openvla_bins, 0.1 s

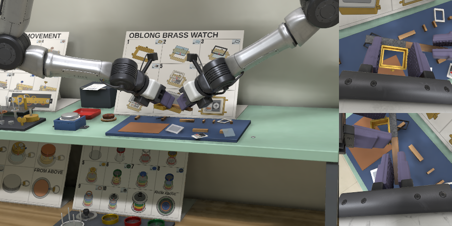R 46 -31 1674, -52 43 74, 74 -21 64, 11. L -18 -39 1716, 64 41 65, 65 16 -74, 45. Base. Camera 1331, -5 -97 -25

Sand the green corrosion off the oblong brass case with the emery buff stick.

136 130 119 128 128 128 0 128 128 128 128 128 128 95 128 128 128
